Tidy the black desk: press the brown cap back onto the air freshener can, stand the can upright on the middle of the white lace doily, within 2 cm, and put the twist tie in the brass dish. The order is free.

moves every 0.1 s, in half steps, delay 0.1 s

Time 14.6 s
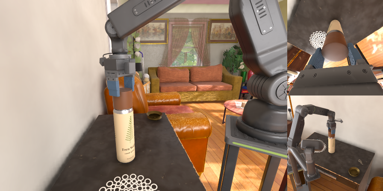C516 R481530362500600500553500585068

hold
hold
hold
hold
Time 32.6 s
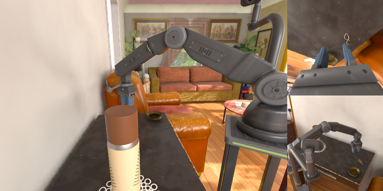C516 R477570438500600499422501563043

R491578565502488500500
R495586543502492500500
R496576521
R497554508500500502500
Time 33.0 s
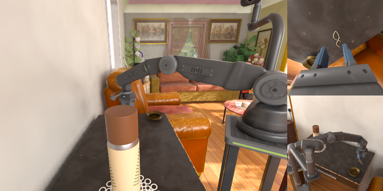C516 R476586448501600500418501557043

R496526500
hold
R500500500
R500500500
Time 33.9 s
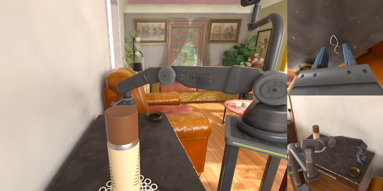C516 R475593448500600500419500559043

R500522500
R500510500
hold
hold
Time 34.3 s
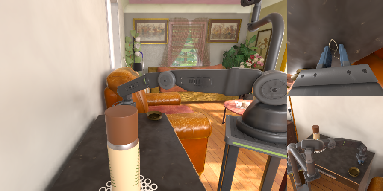C516 R476596448500600500419500559024

hold
R500500500500500500497
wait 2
R500484500498500502500
R506464499496500502500
R526442501493500505500
R550434500489500507500
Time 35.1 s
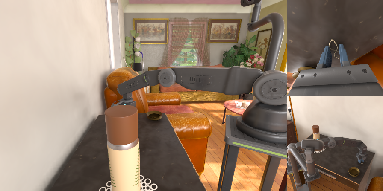C516 R476591448499600498419500559024

R577444501487500510500
R595464501485500510500
R605482502485500510500
R607494502485500510500
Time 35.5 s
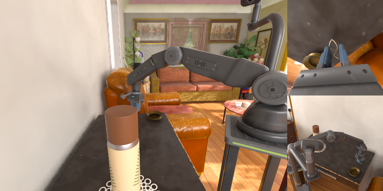C516 R496581449491599488419500559024

R605502500487500510500
R597506501487500508500
R577506501491500505500
R552504500494500505500
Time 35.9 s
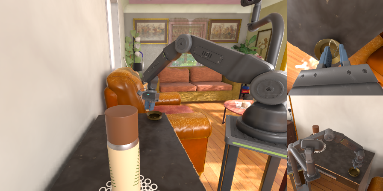C516 R514581449485597479419500559024

R526502499
R508502499498500500500
hold
hold
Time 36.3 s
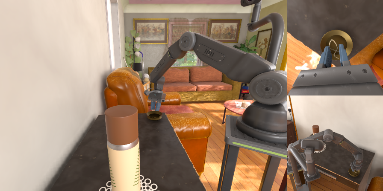C516 R519582449484596478419500559024

hold
R498510500
R498520500
R496528498
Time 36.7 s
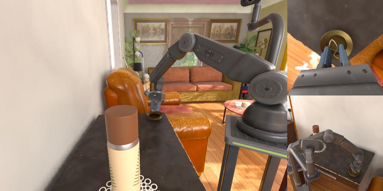C516 R518584449484596478419500559024

R496528498
R496528496
R496524498500500500506
R498514500
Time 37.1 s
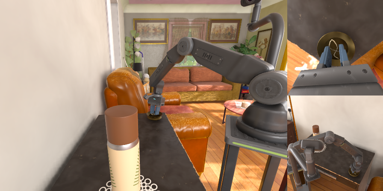C516 R517590448484596478419500559025

R500506500
hold
hold
hold
R502482504
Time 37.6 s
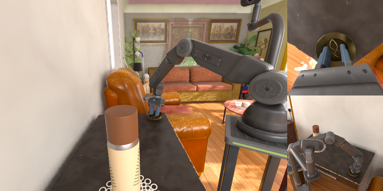C516 R517590448484596478419500559030

R507460507500500500540
R517432508500500500540
R527412503500500500540
R533402492500500500540
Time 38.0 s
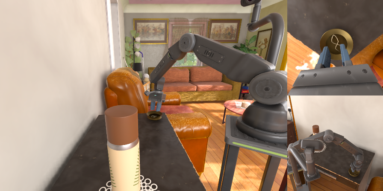C516 R521577450484596478419500559036

R536408482500500500540
R532428482500500500540
R523452487500498500540
R511476493
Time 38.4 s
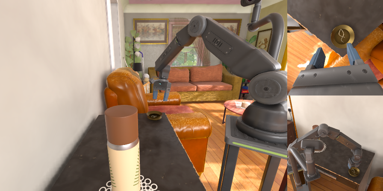C516 R527562446483596478419500559072

R504492498
hold
hold
hold
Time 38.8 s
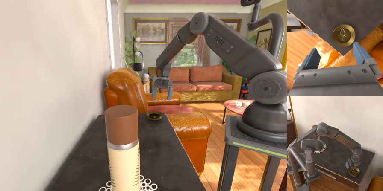C516 R528561446484596478419500559094

hold
hold
hold
hold
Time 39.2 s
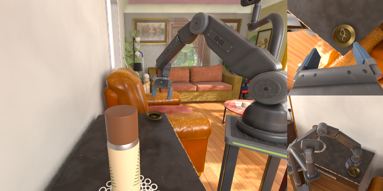C516 R527561446484596478419500559094

hold
hold
hold
hold
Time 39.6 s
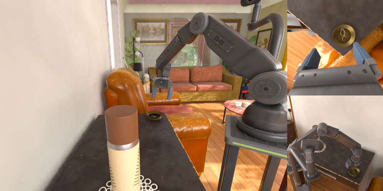C516 R527561446484596478419500559094

done
